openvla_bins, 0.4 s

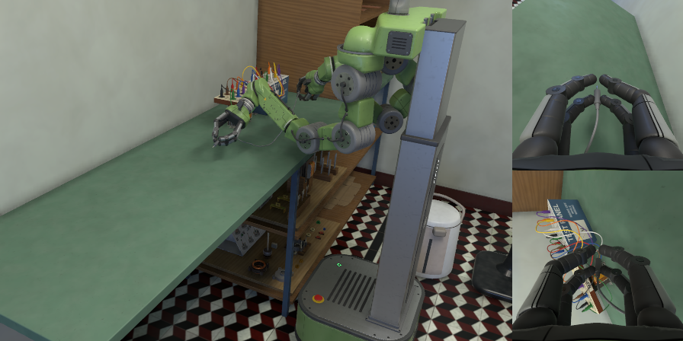R 196 -320 1952, -34 22 91, 19 97 -16, 3, tips 18 -10 146, 18 10 146, -18 11 147, -18 -11 147. L -131 -114 1671, -57 74 -37, -82 -55 16, 3, tips 18 9 146, 18 -9 147, -18 -11 147, -18 11 147. Base. Camera 742, 3 -90 -44

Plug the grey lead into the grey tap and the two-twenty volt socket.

128 128 128 128 128 128 6 128 128 128 128 128 128 128 127 127 128 129 127 128 128 128 128 128 128 7 128 128 128 128 128 128 128 129 128 128 127 127 128 121 128
